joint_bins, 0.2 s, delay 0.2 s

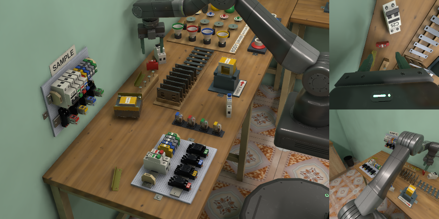R joints 4 64 39 0 78 -121, 760 -112 109, 0 0 -100, -89 -46 0, 66. Torso joints 465. Base. Camera 48 1303 1058, 33 -70 -63, -92 -40 -3

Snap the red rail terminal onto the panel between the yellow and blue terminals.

128 129 128 128 127 128 153 128 128 128 128
